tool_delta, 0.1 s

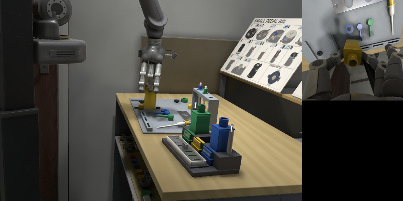R 19 277 1395, 0 100 -3, -11 -3 -99, 44, tips 0 -36 175, 30 101 173, 0 32 178, -30 101 173. Base. Camera 1234, 2 24 97, 100 -6 0

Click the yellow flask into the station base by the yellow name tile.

R521536467500500512485t500512497i500495503m500481495r500494503 B500500500
